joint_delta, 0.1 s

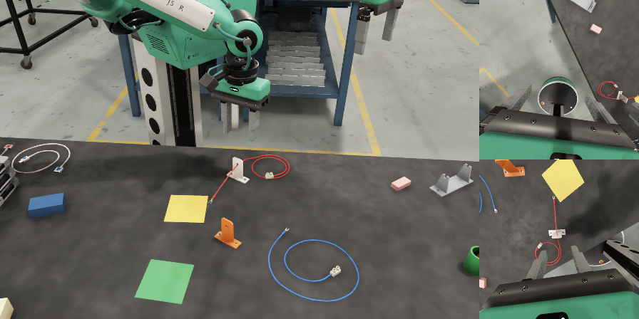R joints -44 138 37 122 111 -60 132, 483 -246 116, -1 -1 -100, -96 -28 1, 50. L joints 105 28 -86 94 -76 99 -112, 578 88 248, 0 0 -100, 0 -100 0, 110. Torso joints 589. Camera 1000 -758 572, -57 57 -59, 70 71 -1

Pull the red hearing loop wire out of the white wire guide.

R461515503496469530586500 L500500500501500500501500
